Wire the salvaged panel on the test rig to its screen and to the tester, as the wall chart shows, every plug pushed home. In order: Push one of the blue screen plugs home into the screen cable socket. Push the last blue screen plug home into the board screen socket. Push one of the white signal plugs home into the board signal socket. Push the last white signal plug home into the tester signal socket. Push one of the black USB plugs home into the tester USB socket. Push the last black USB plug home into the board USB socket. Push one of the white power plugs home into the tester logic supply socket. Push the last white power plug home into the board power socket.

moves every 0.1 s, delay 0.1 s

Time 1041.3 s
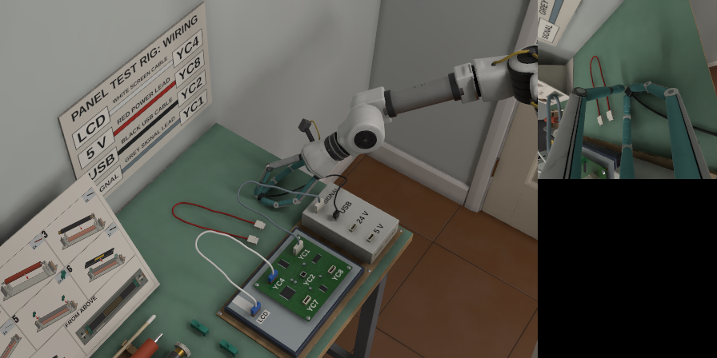C551 R493857524426567495567574505013t500488699i512506700m488506700e630776533

hold
Rt500505500
Rt500505500i500501500
Rt500501500i498500499m503500499
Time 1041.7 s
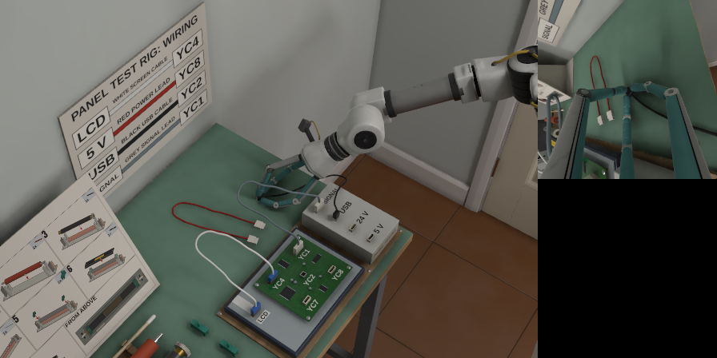C551 R493857524426567495567574505010t500494699i512506700m487506700e630776533

Rt500503498i492497497m508497497
Rt500506496i487494495m512494495
Rt500506497i488494496
Rm512495496
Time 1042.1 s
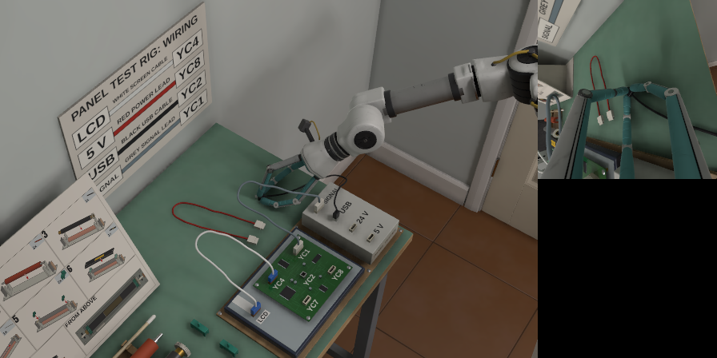C551 R493857524426567495567574505006t500497697i511505699m489505699e630776533

Rt500503499
Ri489496496
hold
Ri488497496
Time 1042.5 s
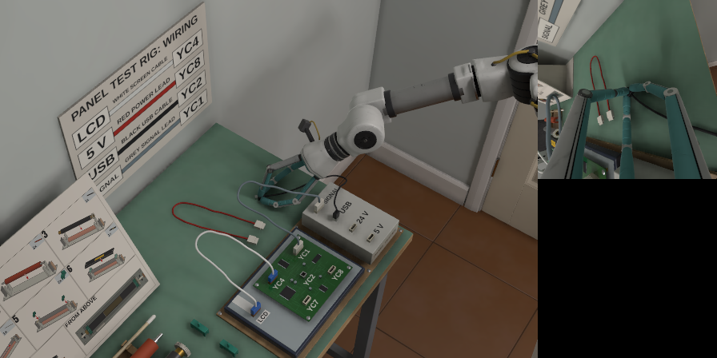C551 R493857524426567495567574505005t500497697i511504699m489505699e630776533

hold
hold
Rm512496496
hold
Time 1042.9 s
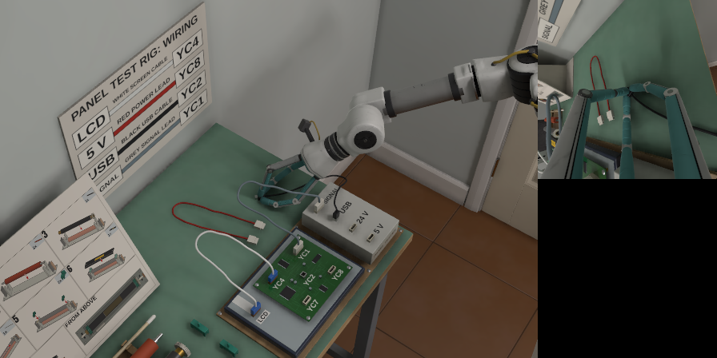C551 R493857524426567495567574505005t500497697i511505699m489505699e630776533

hold
Rt500502500
Rm513496496
hold
Rt500503499
Rm512497496
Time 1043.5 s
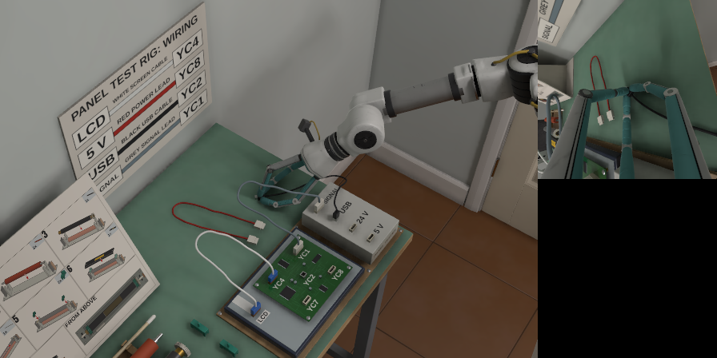C551 R493857524426567495567574505006t500497698i511505699m489505699e630776533

Rt500507497i482494493m518494493
Rt500512495i476491490m524490490
R501497497m525490489
R501496497i476490490
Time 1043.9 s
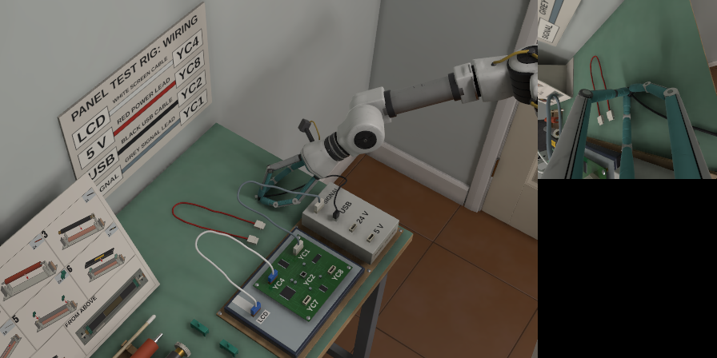C551 R493857524426567495567574505004t500499697i511505699m489505699e630776533

R501493497i475491489
R500490498t500509496
R500489498m525490489
hold
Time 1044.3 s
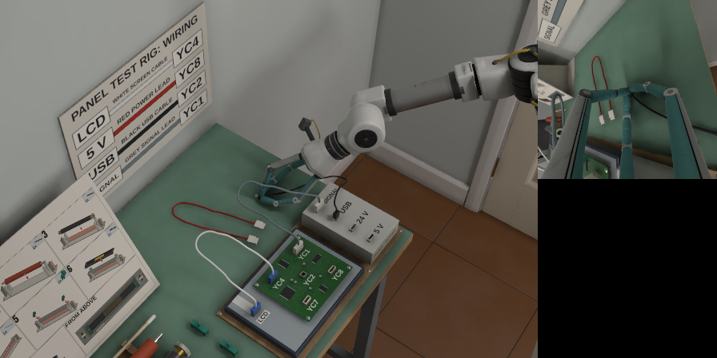C551 R493854524426567495567574505003t500499697i511505699m489505699e631775533

hold
hold
hold
Rt500512495i471489487m530489486
Rt500516493i465486483m536485482
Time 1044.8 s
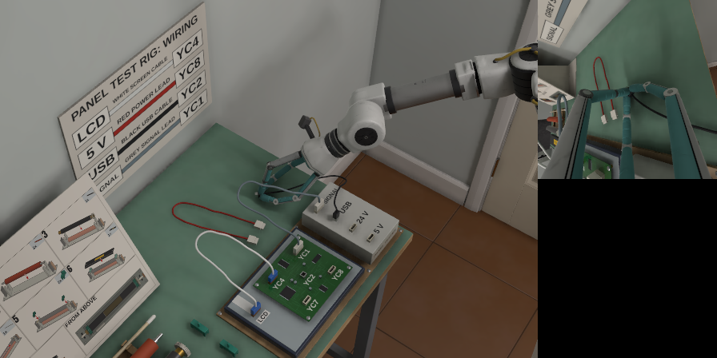C551 R493854524426567495567574505003t500499697i510505699m489505699e631775533

Rt500517492i464485481m537485481
hold
Rt500516493i463486481
hold
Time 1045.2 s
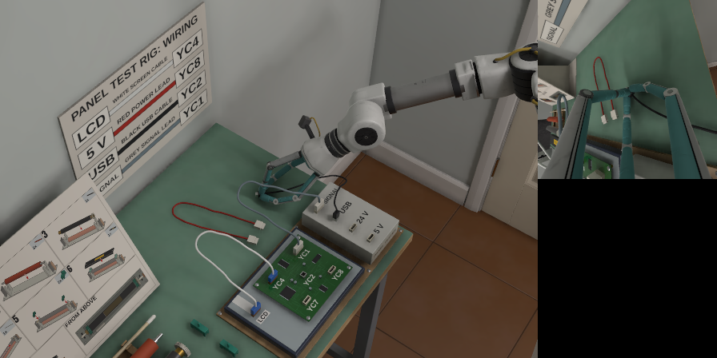C551 R493854524426567495567574505003t500501696i510505698m490505699e631775533

Rm537485480
hold
hold
hold
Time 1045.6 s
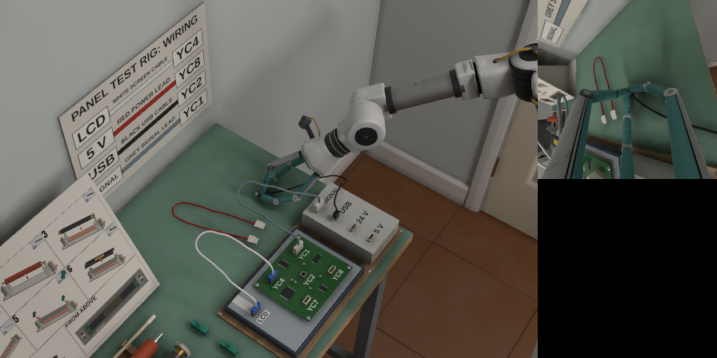C551 R493854524426567495567574505003t500501696i510505699m490505699e631775533

Rt500514494i462486481m538485480
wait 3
R504495503t500512495i464488482m536487482
R509492508t500510497i466489484m534488484
R514487515501499500500t500509497i467490485m533489485
R518482517502497499500t500508497i468491485m532490485
R517478513506492498500t500507497i469491486m531491486
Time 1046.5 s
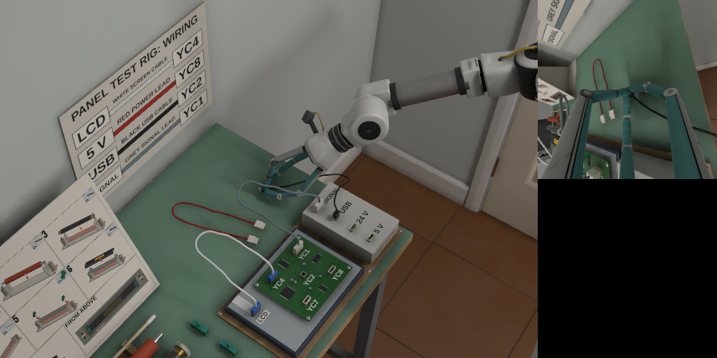C551 R497851528426567495567574506003t500500697i510505699m490505699e635774534

R515475507511487497500
R512473500514484496500t500506498i470492487m530491486
R511472498516482496500
R511473496516482495500t500505498m530492487
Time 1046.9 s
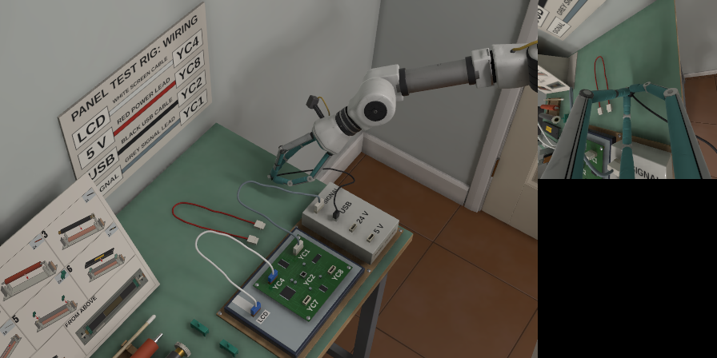C551 R501844530430571493567569525003t500500697i510505699m490505699e639770535

R511472496517481496500i471492487
R511472495517482495500
R510472495517481496500t500505499
R510472495516482495500
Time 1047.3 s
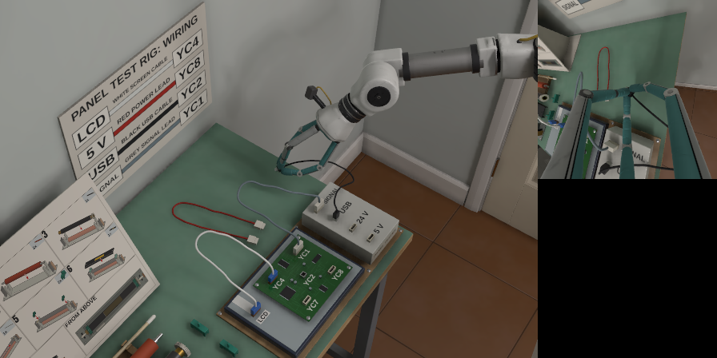C551 R505836529435575493563559550003t500499697i510505699m490505699e640766535

R511473496516482495500
R511473496516482495500
R511474495516482495500
R509476496514484496500i471493487
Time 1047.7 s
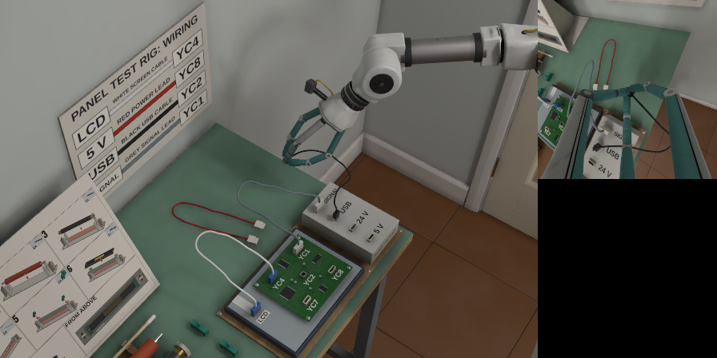C551 R508828528440580494554546571003t500499698i510505699m490505699e640762536

R507481496511487497500
R505488497507492498500
hold
R501496498
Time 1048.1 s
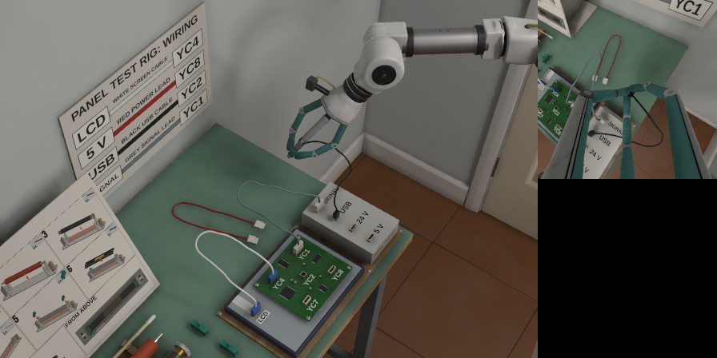C551 R510824528443582495547537580003t500499698i510505699m490505699e640760536

hold
hold
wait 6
R501497494503497499500e499497500
R502495490506494499500e497495500
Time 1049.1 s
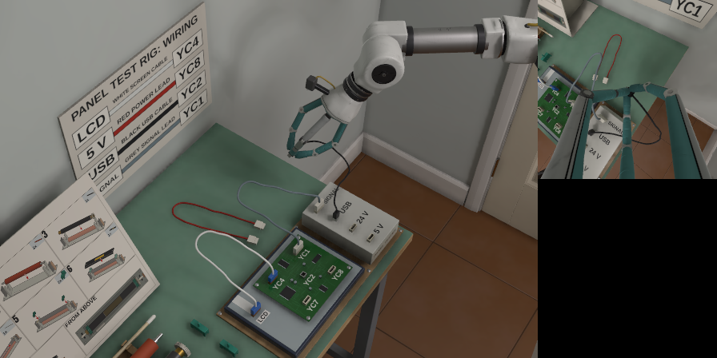C551 R510824528443582495546537581003t500499698i510505699m490505699e640760536

R503492482510489497500e497492501
R505491477513486497500
R505490473515483496500t500504498i470493487m530493486
R505489471516482495500
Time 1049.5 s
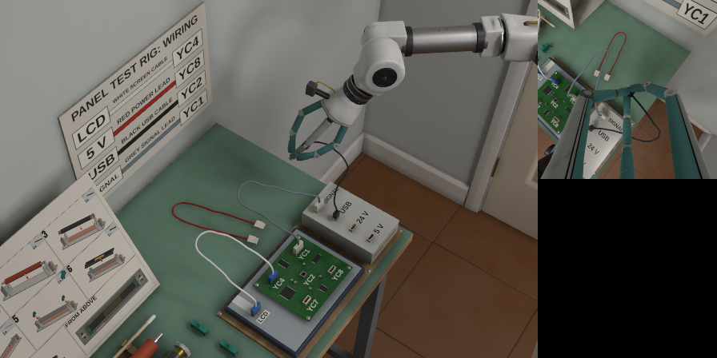C551 R511822523446584497538527589003t500499698i510505699m490505699e638757536

R505488470516482495500
R506489470517482495500t500504499
R506488471517482495500
R506489471516482495500
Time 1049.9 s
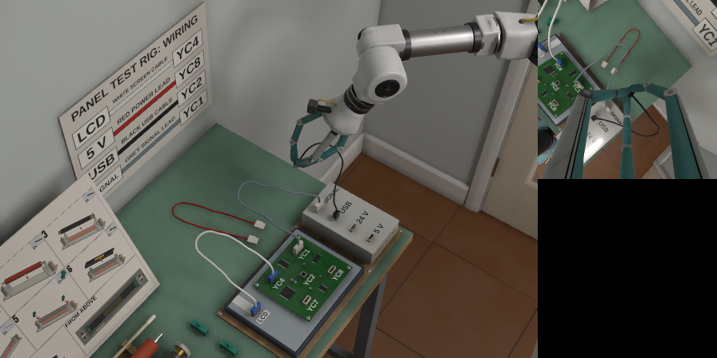C551 R513819514451587502520509598003t500499697i510505699m490505699e634755536

R505488471516482495500
R505489471516482495500
R506489470516481496500m530493487
R506490470516481496500
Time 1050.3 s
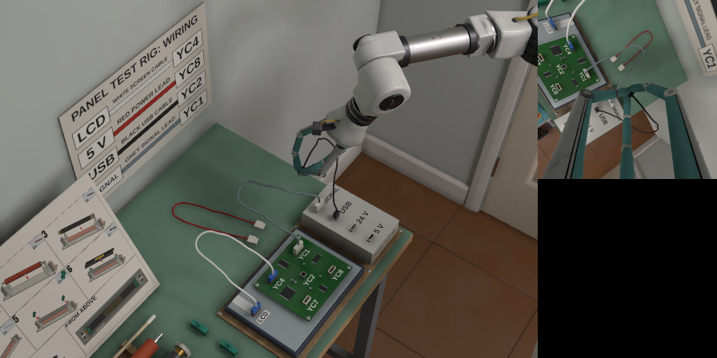C551 R515816506454589508501491600003t500499698i510505699m490505699e628752536

R506490470517482496500
R506491470517482495500
R504496468517482495500
R502501466516482495500
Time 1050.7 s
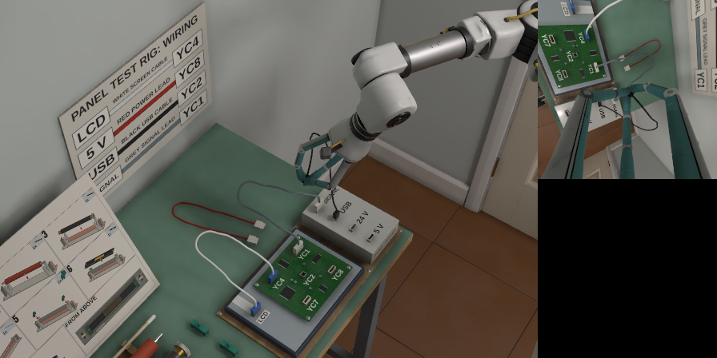C551 R516813498456589515480474595003t500499698i510505699m490505699e621749535

R500507464516482495500
R499511462516482496500e465493490
R499513461516482496500
R499514461517482496500
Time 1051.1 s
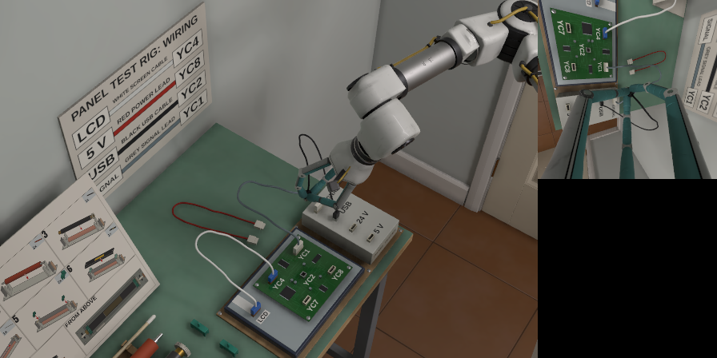C551 R516816487457588522461460583003t500499698i510505699m490505699e609746532

R499514461517481496500
R499515462517481495500
R499515462516482496500
R499517465515483496500
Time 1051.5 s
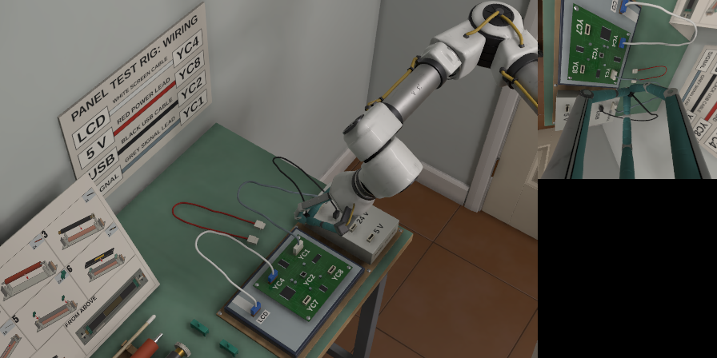C551 R515821476457585529443449565003t500499698i510505699m490505699e595745526

R500521470511488497500
R500527477
R501531483
R501533487
